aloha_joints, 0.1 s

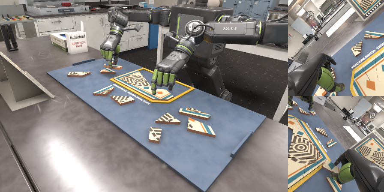R joints 89 48 -87 115 63 -60 44, 500 -110 67, 7 4 -100, 87 49 8, 11, tips 15 29 124, 15 65 125, 6 45 62, -10 42 56, -22 41 51. L joints 108 60 -106 120 56 -67 69, 508 241 84, 12 3 -99, -99 -2 -12, 45, tips 15 -5 125, 15 -87 126, 6 -44 74, -10 -40 65, -21 -39 60. Torso joints 402. Base. Camera 951 663 399, -56 -66 -49, -77 63 2
[1.880, 1.052, -1.852, 2.092, 0.973, -1.162, 1.208, 0.47, 0.015, -0.005, 0.125, 0.015, -0.087, 0.126, 0.006, -0.044, 0.074, -0.010, -0.040, 0.065, -0.021, -0.039, 0.060, 1.562, 0.838, -1.514, 1.999, 1.106, -1.056, 0.763, 0.12, 0.015, 0.029, 0.124, 0.015, 0.065, 0.125, 0.006, 0.045, 0.062, -0.010, 0.042, 0.056, -0.022, 0.041, 0.051, 0.402, 0.000, 0.000, 0.000]

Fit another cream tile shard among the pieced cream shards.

[1.861, 0.975, -1.839, 1.885, 1.013, -1.227, 1.256, 0.49, 0.015, -0.004, 0.125, 0.015, -0.089, 0.126, 0.006, -0.044, 0.074, -0.010, -0.040, 0.067, -0.021, -0.039, 0.060, 1.535, 0.738, -1.498, 2.217, 0.840, -1.374, 1.283, 0.00, 0.016, 0.041, 0.121, 0.017, 0.052, 0.122, 0.006, 0.045, 0.062, -0.011, 0.042, 0.056, -0.021, 0.041, 0.052, 0.401, 0.000, 0.000, 0.000]
